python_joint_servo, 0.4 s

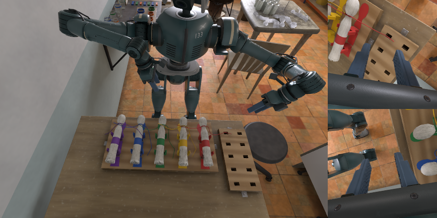R joints 132 56 -114 132 -57 66 -18, 315 -129 203, 0 34 -94, 100 -6 -2, 40. L joints 65 62 -40 96 -73 106 -128, 437 301 197, -4 -46 -89, -27 86 -44, 40. Torso joints 399. Base. Camera 838 -95 771, -56 1 -83, -2 100 2
right.servo_j([2.308, 0.973, -1.981, 2.300, -1.001, 1.154, -0.316])
right.gripper.move(0.040)
left.servo_j([1.127, 1.083, -0.694, 1.674, -1.278, 1.843, -2.242])
left.gripper.move(0.040)
torso.move(0.399)
base.move(0.000, 0.000, 0.000)

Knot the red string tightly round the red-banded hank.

right.servo_j([2.332, 1.025, -1.969, 2.346, -0.985, 1.187, -0.306])
left.servo_j([1.136, 1.087, -0.690, 1.675, -1.270, 1.853, -2.236])
